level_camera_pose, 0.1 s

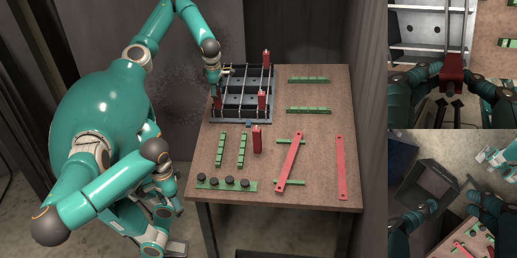R -209 1008 731, 0 100 0, -53 0 85, 39, tips 0 -29 146, 12 27 147, -12 27 147. L -70 1137 1361, 0 100 6, -19 6 -98, 22, tips 0 19 145, 12 -20 146, -12 -20 147. Base. Camera 1267, -10 69 71, 99 14 0
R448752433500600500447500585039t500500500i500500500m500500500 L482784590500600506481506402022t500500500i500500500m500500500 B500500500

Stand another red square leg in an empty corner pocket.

L482785590500600506481506402007t500469484i500526488m500528487
